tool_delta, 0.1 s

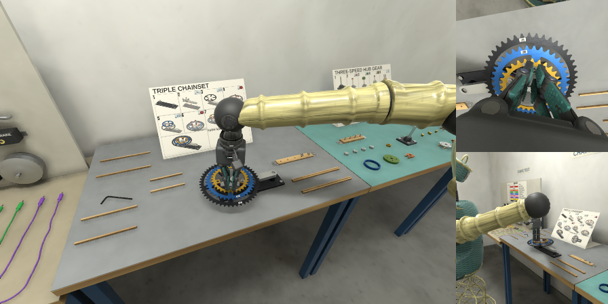R 9 449 455, 0 100 0, -100 0 9, 8. Base. Camera 1384, 0 59 81, 100 0 0

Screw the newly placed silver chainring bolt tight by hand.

R500495501500500553492 B500500500
